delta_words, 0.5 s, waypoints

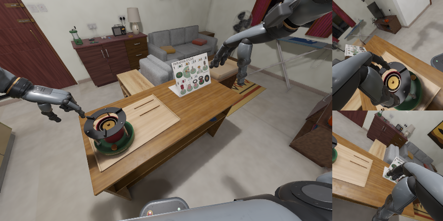R 195 175 336, 0 100 0, -36 0 93, 96, tips 17 -13 122, 29 106 123, 6 107 125, -18 107 121. L -377 333 282, -1 100 -1, -93 -1 -36, 46, tips 17 -3 124, 27 -89 125, 6 -44 74, -13 -40 66. Camera 660, 0 73 68, 100 0 0

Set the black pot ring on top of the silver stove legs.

done
